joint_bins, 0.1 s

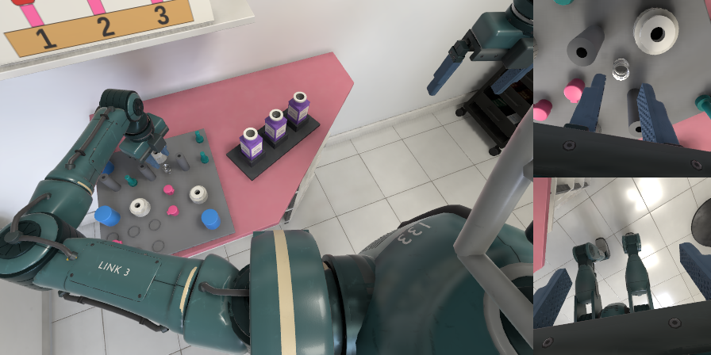R joints 129 38 -100 104 -57 97 -115, 392 -140 357, 0 0 -100, 0 -100 0, 110. L joints 75 78 -85 86 88 -80 71, 424 506 82, 0 0 -100, 89 -46 0, 34. Torso joints 366. Base. Camera 54 235 705, 44 -2 -90, -4 -100 1

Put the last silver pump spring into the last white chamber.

128 128 128 128 128 128 128 255 123 126 127 126 127 134 128 79 128 128 128 128
